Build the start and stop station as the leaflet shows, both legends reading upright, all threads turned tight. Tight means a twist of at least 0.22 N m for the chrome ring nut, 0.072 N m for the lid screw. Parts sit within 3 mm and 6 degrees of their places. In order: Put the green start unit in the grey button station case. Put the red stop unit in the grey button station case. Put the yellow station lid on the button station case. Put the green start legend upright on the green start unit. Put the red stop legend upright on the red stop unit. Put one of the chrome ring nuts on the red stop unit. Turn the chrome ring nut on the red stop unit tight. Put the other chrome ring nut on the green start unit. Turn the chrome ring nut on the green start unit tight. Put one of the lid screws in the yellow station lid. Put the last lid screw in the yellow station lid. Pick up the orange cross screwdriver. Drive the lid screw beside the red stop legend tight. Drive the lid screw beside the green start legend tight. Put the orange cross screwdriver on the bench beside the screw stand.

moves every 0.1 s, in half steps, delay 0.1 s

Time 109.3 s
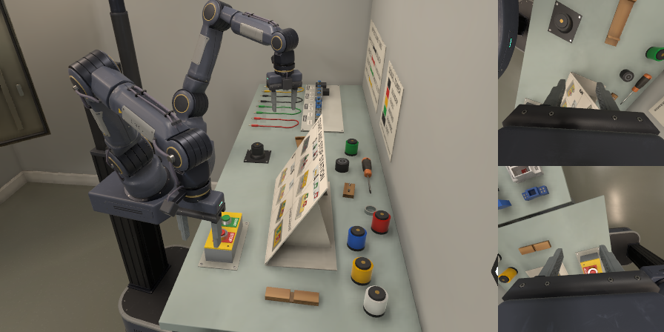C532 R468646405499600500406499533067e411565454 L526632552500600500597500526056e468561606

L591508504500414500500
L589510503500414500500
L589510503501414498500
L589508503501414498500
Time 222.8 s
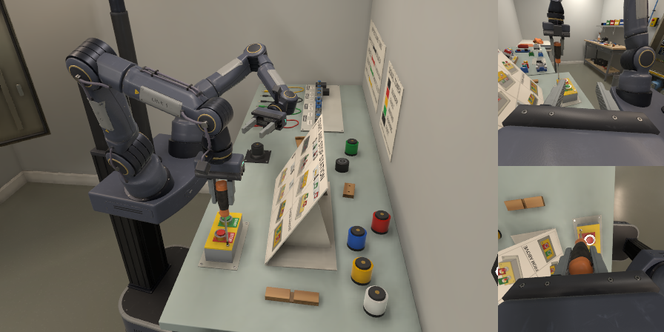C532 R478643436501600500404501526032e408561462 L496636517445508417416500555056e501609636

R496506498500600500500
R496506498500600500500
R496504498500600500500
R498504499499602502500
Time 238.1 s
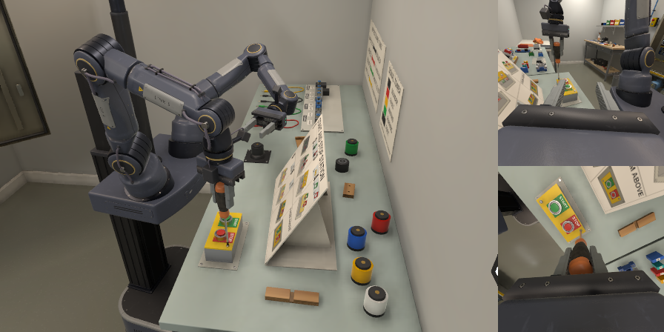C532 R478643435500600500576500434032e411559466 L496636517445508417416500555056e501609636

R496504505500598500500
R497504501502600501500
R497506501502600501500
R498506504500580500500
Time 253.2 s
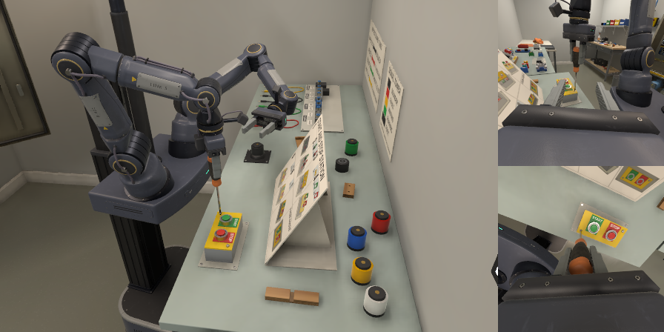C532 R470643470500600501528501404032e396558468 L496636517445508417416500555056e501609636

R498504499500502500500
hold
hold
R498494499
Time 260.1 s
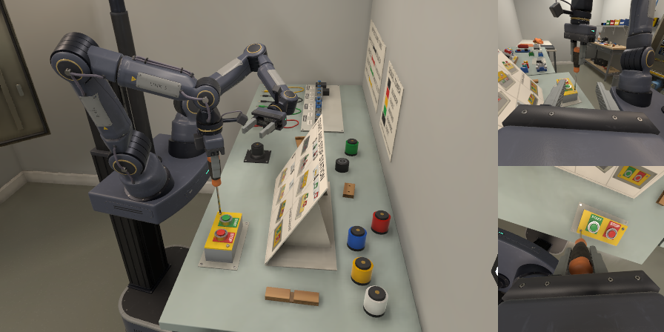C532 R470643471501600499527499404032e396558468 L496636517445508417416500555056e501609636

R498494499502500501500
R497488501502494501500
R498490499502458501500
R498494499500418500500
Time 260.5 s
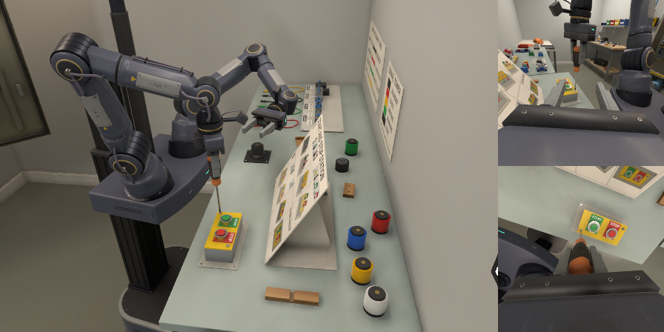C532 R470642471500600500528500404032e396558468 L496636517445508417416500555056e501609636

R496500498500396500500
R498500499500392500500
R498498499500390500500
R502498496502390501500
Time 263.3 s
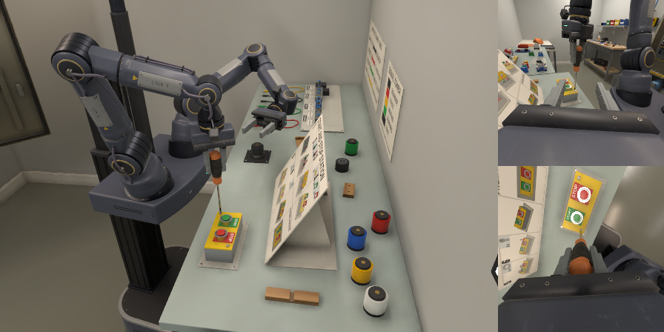C532 R471641471500600500403500474032e396558468 L496636517445508417416500555056e501609636

R494512499
R496510500
R498506499500506500500
R498506499500538500500
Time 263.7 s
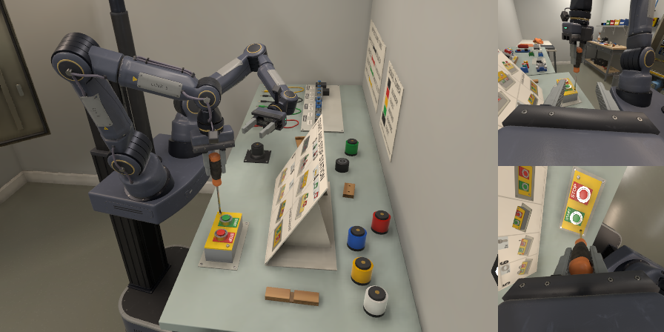C532 R470643471500600500403500474032e396558468 L496636517445508417416500555056e501609636

R498506499500576500500
R498504499500596500500
R498504499500600500500
R497504501498602499500
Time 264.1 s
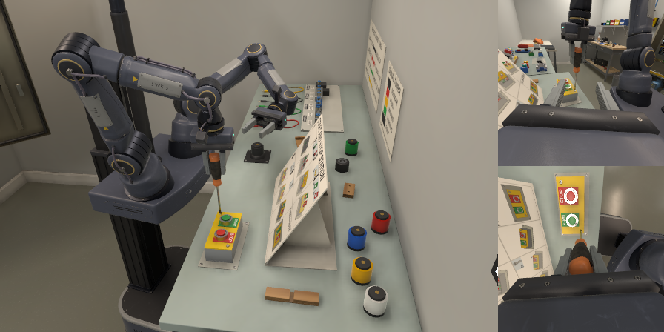C532 R471643471500600500401500517032e397558468 L496636517445508417416500555056e501609636

R499504502497602501500
R501504498499600502500
R499504497500600500500
R497504497500602500500
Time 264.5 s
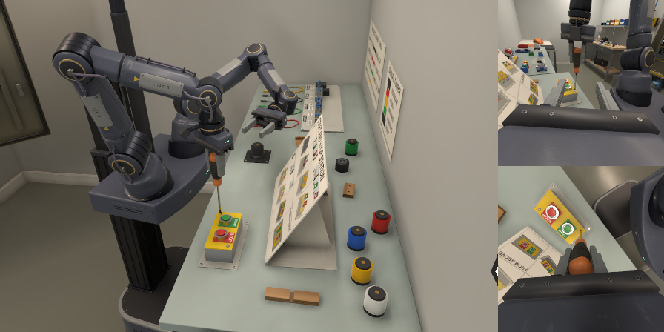C532 R471643471500600499436500577032e397558468 L496636517445508417416500555056e501609636

R497506497500602500500
R497504497500600500500
R499504497499602502500
R498504499499602502500
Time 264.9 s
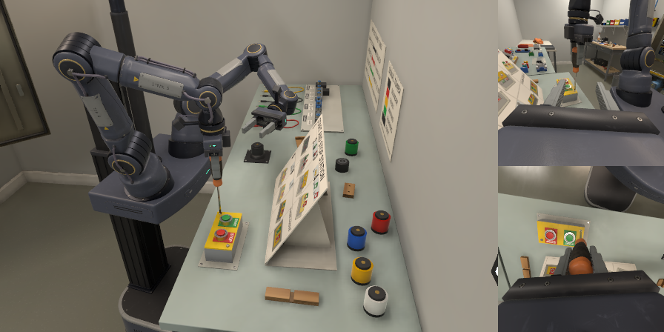C532 R471643471500600500502500600032e397558468 L496636517445508417416500555056e501609636

R496504498499600502500
R494506499498598499500
R495504497500600500500
R494504499500600500500
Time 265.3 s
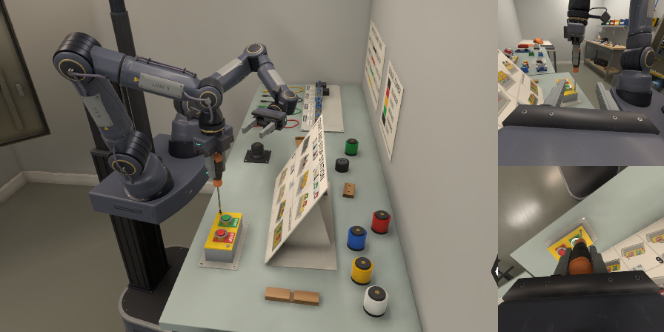C532 R471643470500600500567500574032e397558468 L496636517445508417416500555056e501609636

R497504501499600502500
R496504500499602502500
R495504497502602501500
R494504499500602500500
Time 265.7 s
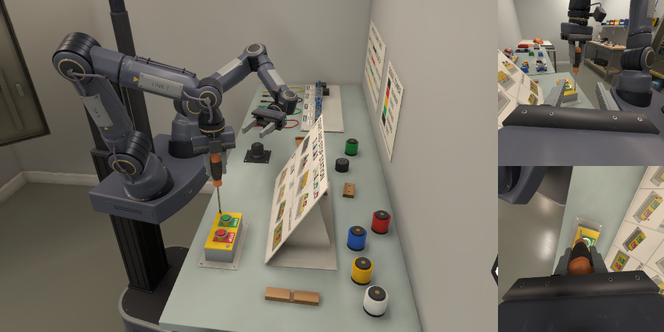C532 R471643470500600500599500513032e397558468 L496636517445508417416500555056e501609636

R494506499500600500500
R493506501500602500500
R495504502500602500500
R497504503499602502500
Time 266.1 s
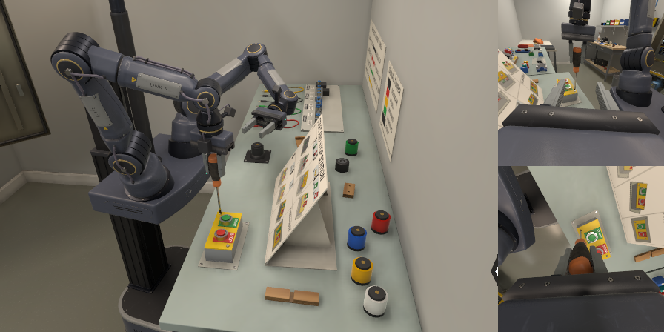C532 R470643470501600500584500445032e396558468 L496636517445508417416500555056e501609636

R496504500502600501500
R496504498502576501500
R497504501500538500500
hold
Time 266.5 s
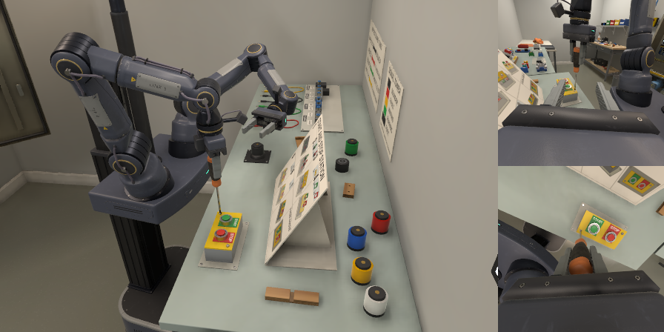C532 R470643470501600500533500406032e396558468 L496636517445508417416500555056e501609636

R497504501500502500500
R498500499500500500500
R497496501
R497490501
R497488501500474500500
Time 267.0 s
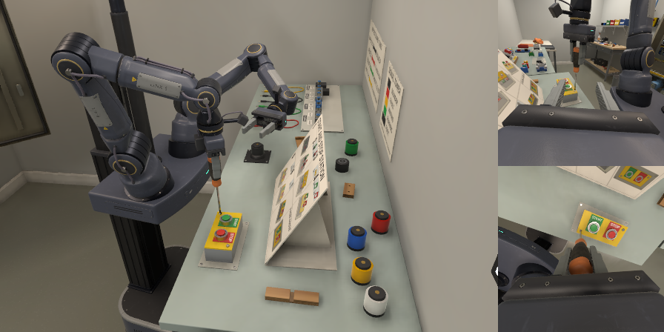C532 R470643470500600500528500404032e396558468 L496636517445508417416500555056e501609636

R497494501500432500500
R498498499500402500500
R498498499500394500500
R501498498502390501500
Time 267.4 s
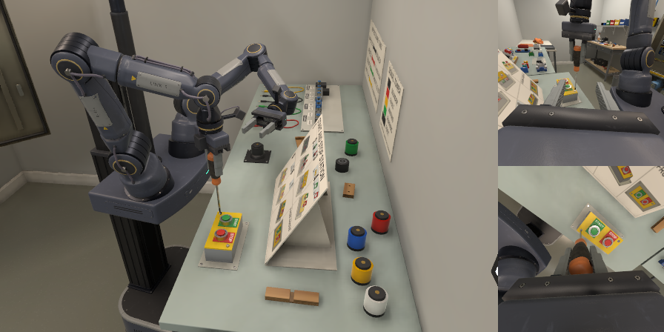C532 R470642470500600500564500423032e396558468 L496636517445508417416500555056e501609636

R501498498502392501500
R496500498501392498500
R496500500501388498500
R497498501500388500500
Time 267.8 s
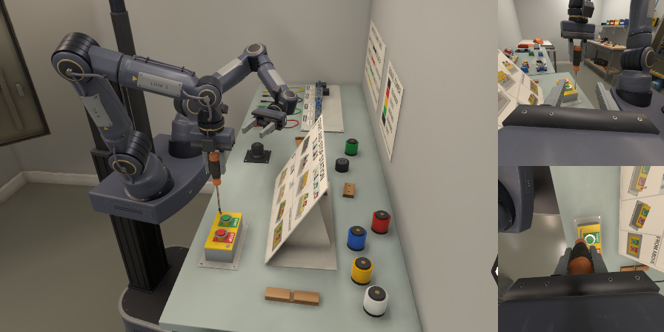C532 R471642470500600500599500490032e396558468 L496636517445508417416500555056e501609636

R499498502500390500500
R499498502500388500500
R499498502500388500500
R500498500500390500500
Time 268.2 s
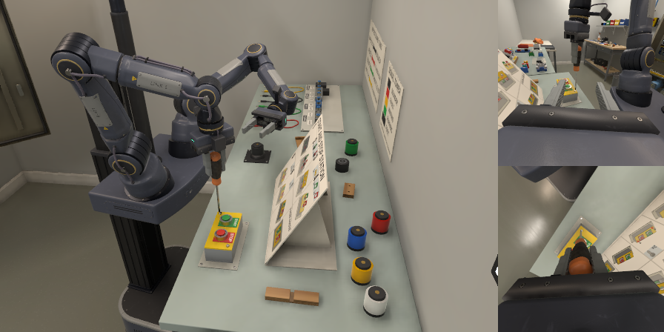C532 R471642470500600500577500564032e396558468 L496636517445508417416500555056e501609636

R497500501500390500500
R497500501500390500500
R497498501500392500500
R499498502500392500500
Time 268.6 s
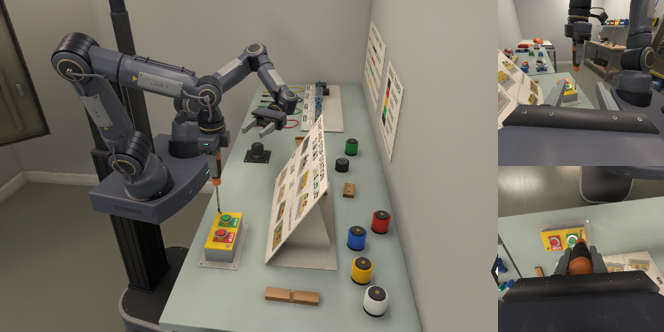C532 R471642470500600500509500600032e397558468 L496636517445508417416500555056e501609636

R499498502500390500500
R497500501500388500500
R497498501500392500500
R497498503500390500500
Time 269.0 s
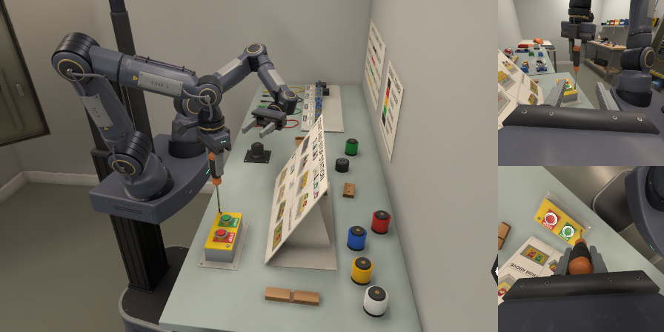C532 R471642471500600499436500577032e397558468 L496636517445508417416500555056e501609636

R494498499501390498500
R495500496503392499500
R497498501500390500500
R499498502500418500500
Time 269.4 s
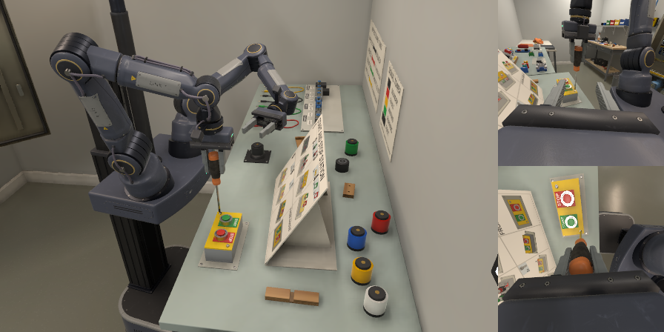C532 R470642470500600500400500509032e396558468 L496636517445508417416500555056e501609636

R497498501500460500500
hold
hold
R498500499
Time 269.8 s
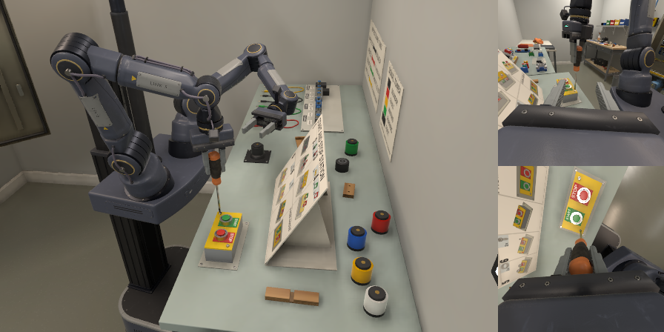C532 R470642471500600500404500472032e396558468 L496636517445508417416500555056e501609636

R498506499
R497512501
R497510501
R497510501500510500500
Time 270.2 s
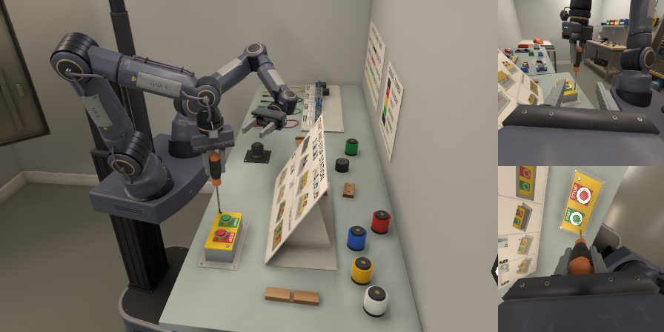C532 R470642470500600500404500472032e396558468 L496636517445508417416500555056e501609636

R499508502500544500500
R499506502500578500500
R499504502500596500500
R496504500501602498500
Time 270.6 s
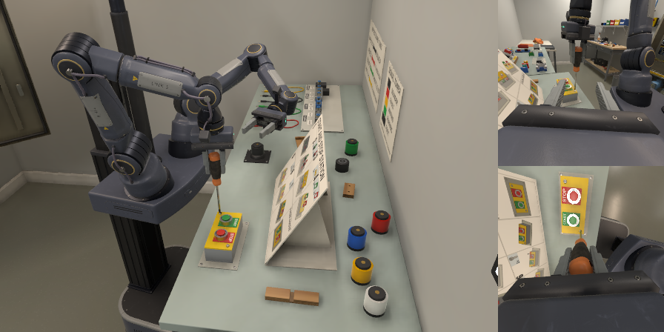C532 R471642471500600499400500509032e397558468 L496636517445508417416500555056e501609636

R496504498501600498500
R500504500500602500500
R502504501499600502500
R498504499500600500500
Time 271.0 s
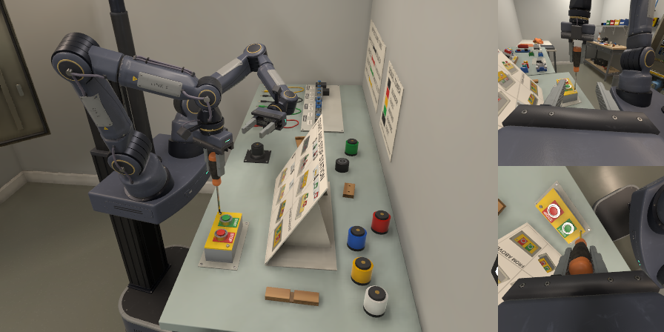C532 R471642471499600499430500571032e397558468 L496636517445508417416500555056e501609636

R496504498501602498500
R498504499500602500500
R500504500499602502500
R496502498499598502500
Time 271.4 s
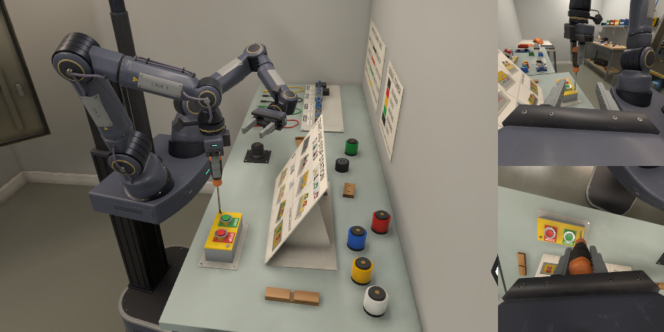C532 R471643470500600500494500600032e397558468 L496636517445508417416500555056e501609636

R496504498499600502500
R496504500499600502500
R496502500499598502500
R494502499500598500500
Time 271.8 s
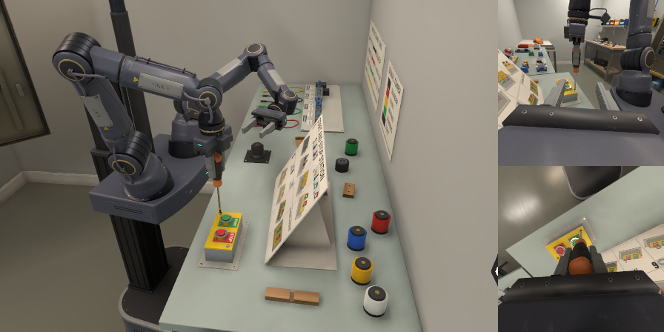C532 R471643470500600500562500579032e397558468 L496636517445508417416500555056e501609636

R494502499500598500500
R498504499501598503500
R498504499501598503500
R497504501499602502500
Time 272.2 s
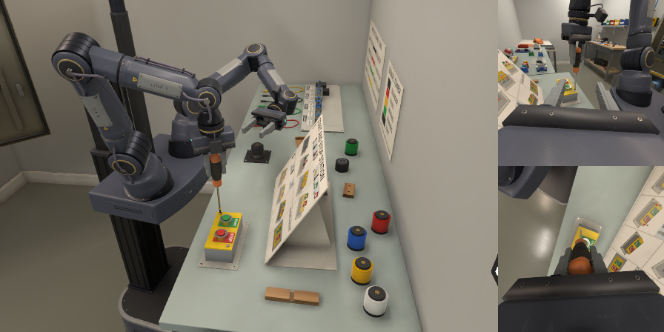C532 R471643470500600500598500521032e397558468 L496636517445508417416500555056e501609636

R496504500500602500500
R496504500500600500500
R496504500500600500500
R496504500500598500500
